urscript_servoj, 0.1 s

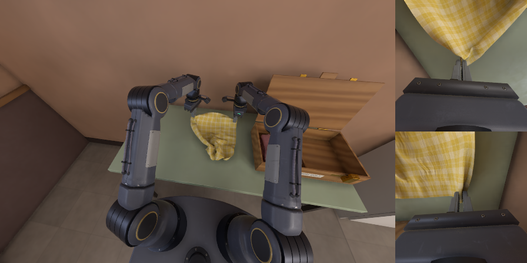R joints -9 63 -1 48 -20 73 -74, 651 -133 43, 1 -1 -100, 100 -1 1, 9. L joints -14 56 -8 57 -14 70 -98, 624 125 73, 2 0 -100, -92 39 -2, 2. Torso joints 424. Base. Camera 49 11 651, 61 9 -79, 15 -99 0
servoj([-0.1625, 1.0944, -0.0197, 0.8358, -0.3523, 1.2722, -1.2979]) # right
rq_move(235) # right
servoj([-0.2505, 0.9742, -0.1363, 0.9929, -0.2461, 1.2291, -1.7151]) # left
rq_move(250) # left
set_torso([0.424])
set_base([0.000, 0.000, 0.0000])

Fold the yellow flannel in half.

servoj([-0.1876, 1.0002, -0.0212, 0.9412, -0.3585, 1.2406, -1.2708]) # right
rq_move(241) # right
servoj([-0.2733, 0.9053, -0.1525, 1.0585, -0.2450, 1.2051, -1.6463]) # left
rq_move(244) # left
